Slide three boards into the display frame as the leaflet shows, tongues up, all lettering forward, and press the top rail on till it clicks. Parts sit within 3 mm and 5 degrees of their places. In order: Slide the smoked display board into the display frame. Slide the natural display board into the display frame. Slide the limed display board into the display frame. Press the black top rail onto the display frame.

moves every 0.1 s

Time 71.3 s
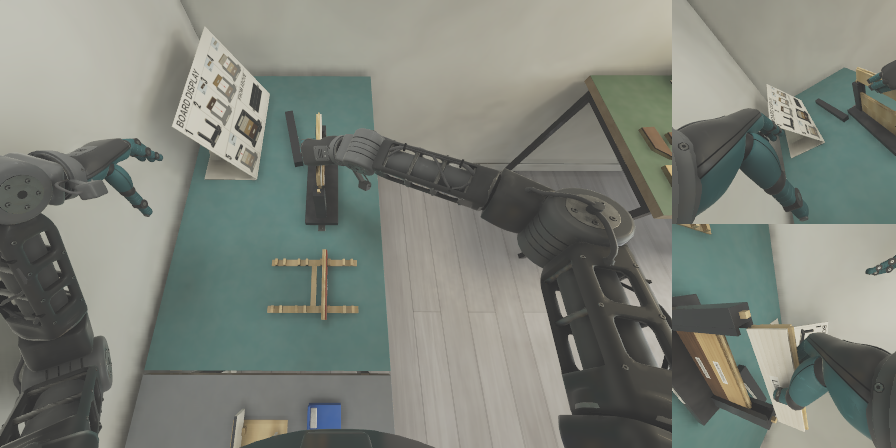C568 R487645359498568574401510489009t515534624i521559625m504557625r487555621e584588280 L410606311505600506509505401096t515512623i521394624m504394625r487393622e385625228

R499509500500502498500
R499508499
R500506498500501499500
R500504498
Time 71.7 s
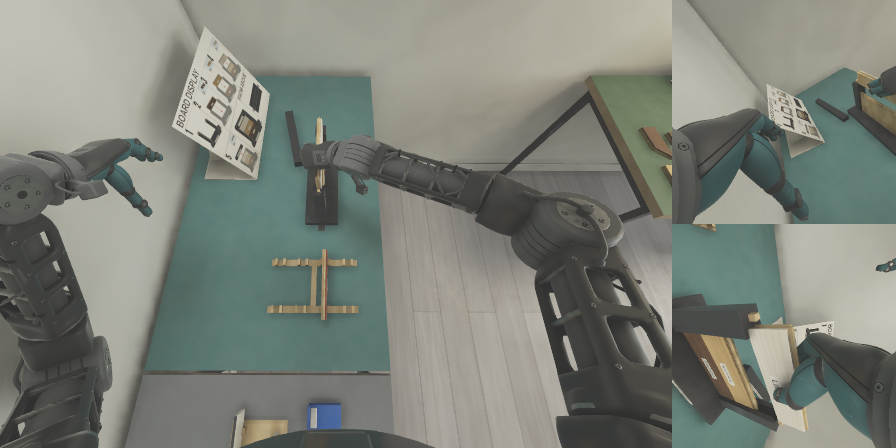C568 R487648358501568574401512491009t515534624i521559625m504557625r487555621e583590280 L410606311505600506509505401096t515512623i521394624m504394625r487393622e385625228

R500502500499500500500
R500502500498500500500
R500502500498500500500
R500502500
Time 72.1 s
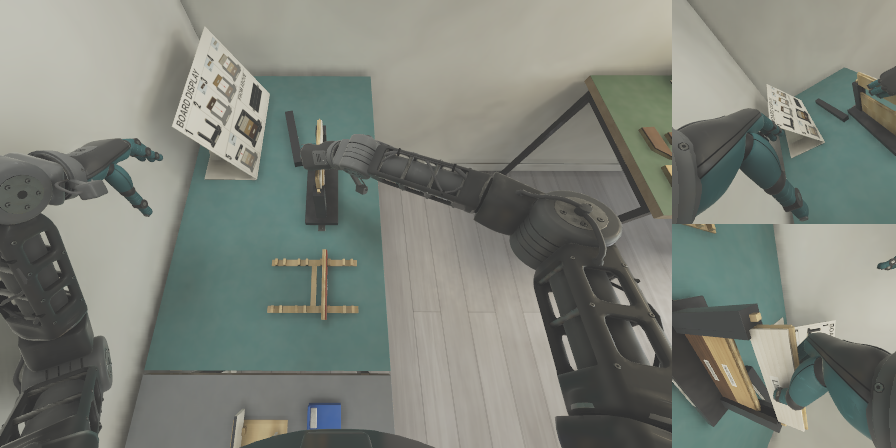C568 R487649358501569572401511490009t515534624i521559625m504557625r487555622e582590280 L410606311505600506509505401096t515512623i521394624m504394625r487393622e385625228

R500502500498500500500
R500504501
R500505501498500500500
hold
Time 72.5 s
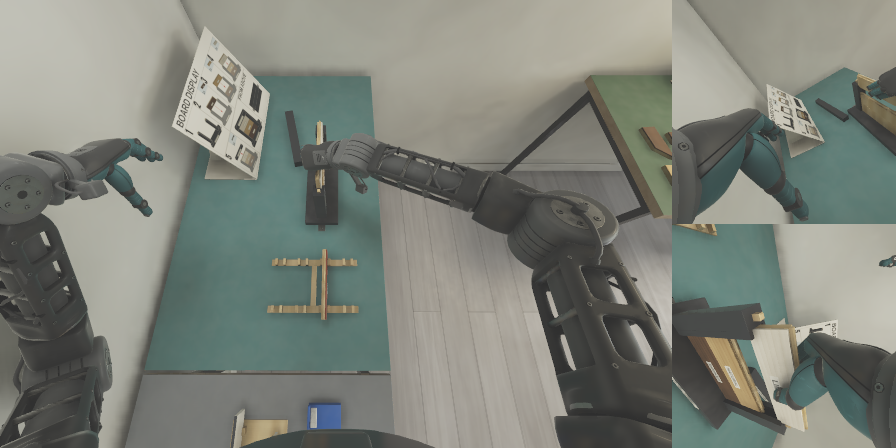C568 R487651359501571570401511490009t515534624i521559625m504557625r487555622e581590280 L410606311505600506509505401096t515512623i521394624m504394625r487393622e385625228

hold
hold
R500504500501500500500t502529486i499482493m500492496r501497499
R500509500t505541477i498475488m501488494r501495498
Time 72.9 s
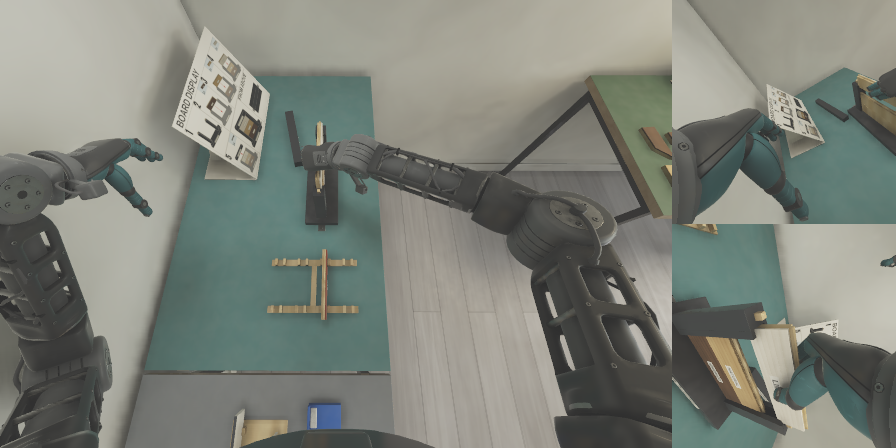C568 R487652359501571571401511490008t515534624i521559625m504557625r488555622e581590280 L410606311506600506509505401096t515512623i521394624m504394625r487393622e385625228

R500513500t505541476m501487494
R500514501t505542476i497473487m501486493
R500514500
R500513499r500494497
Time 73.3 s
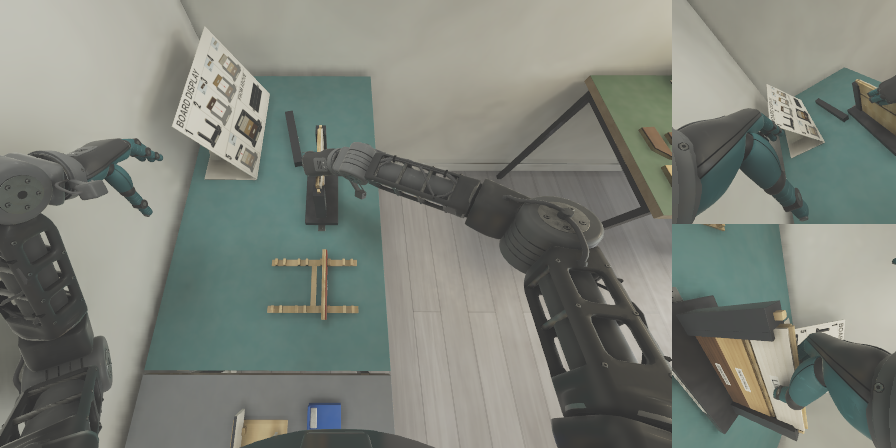C568 R487658359501571571401511490007t516535624i522558626m505557625r488555622e580593280 L410606311505600506509505401096t515512623i521394624m504394625r487393622e385625228

R500511500
R500509500
R500505500
R500502500
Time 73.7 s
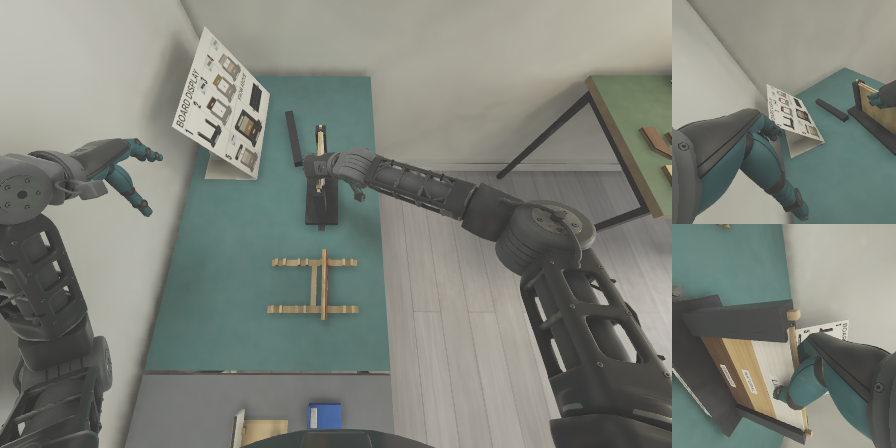C568 R487661359501571571401511490007t516535624i522558626m505556625r487554621e579595279 L410606311505600506509505401096t515512623i521394624m504394625r487393622e385625228

hold
hold
Rt501523491i498486495m500493497r501498499 L507505508501506503500t500489501i500511501m500512500r500512500
Rt500501500i500499500m500499500r500500501 L516509518501513506500
Rt500498500i500502500m500502500r500502500 L523513526501518508500t500486501i500513500m500512500r500511500
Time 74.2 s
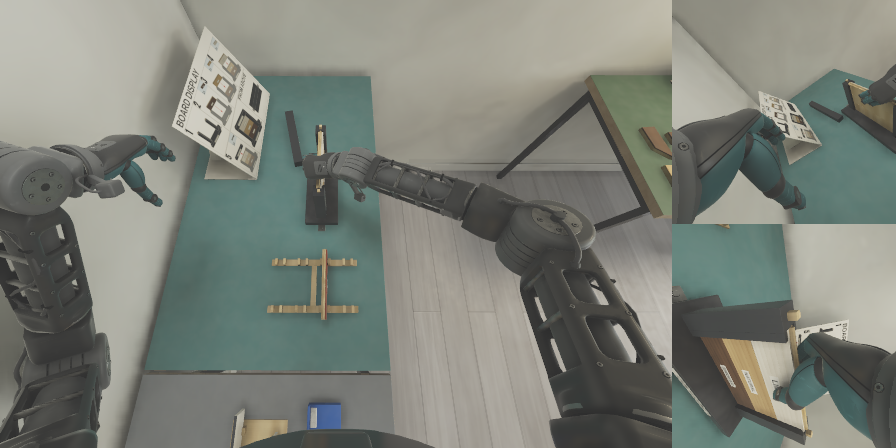C568 R487661359501571571401511490010t516533624i522559626m504557626r487555622e579595279 L414609316500600506496506400081t515502624i521405625m504405625r487404622e385625229

Rt500497500i501504500m500504500r500504500 L527516531502522510500t500488500i500511500m500512500r500512500
Rt500492499i500510499m500511499r500512499 L529518533503524511500t500488500i500512500m500512500r500512500
Rt500487500i500513500m500514500 L529519533503525511500t500496500i500503500m500501500r500507500
Rt499491500i499508500m500510500r500511500 L530519533503525510500t501481498i500511499m500505499r500505500
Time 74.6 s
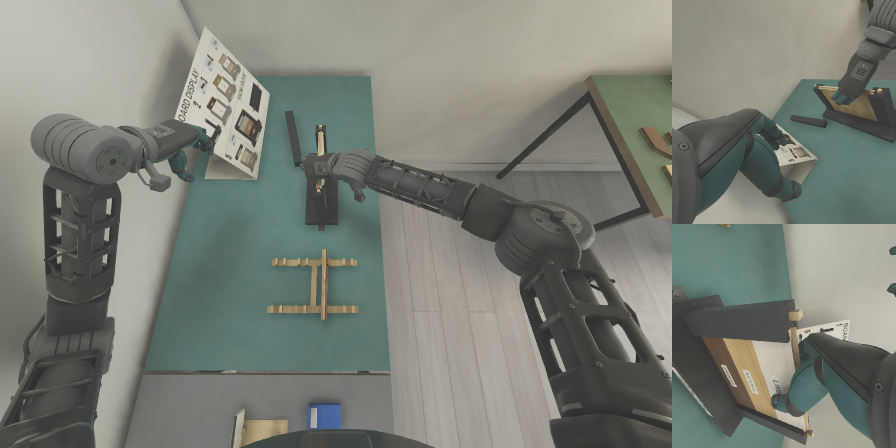C568 R487662359501571571401511490033t516523624i522571626m504570625r487566621e579595279 L426617331487598512460506409060t515490625i521416625m504414625r488416622e387622237

R500497500t499497500r500507501 L530518534504524510500t500496500i500503500m500502500
R500487500e504490502 L530518534505524510500t501480497i500513499m500510499
R501474501 L529519533506525509500t499506500i500498500m500502500
R501462500 L529519532508525507500i500496500
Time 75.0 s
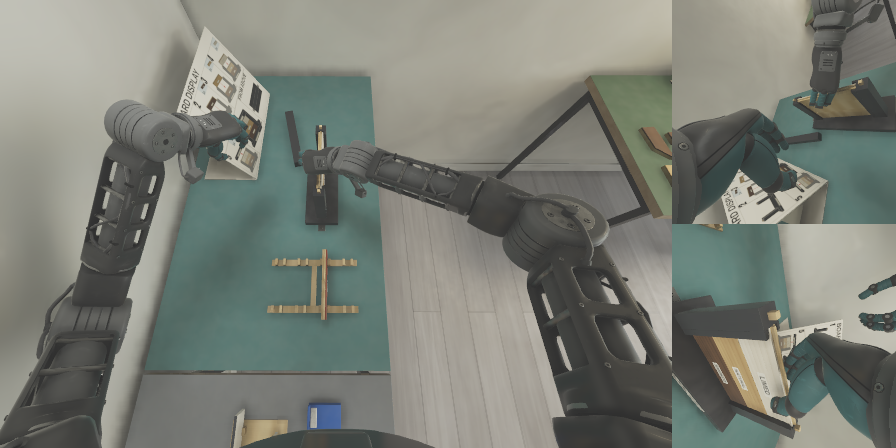C568 R487656359501570571401511490035t515522624i521572626m504572625r487572622e580592280 L437624344480595523432504426037t516476623i521426625m504422625r488419622e392620247

R504456498 L529519532509525506500
R517461494 L529519532509525506500
R533472490498499501500 L528518532510525506500
R543485485 L528519531510524506500
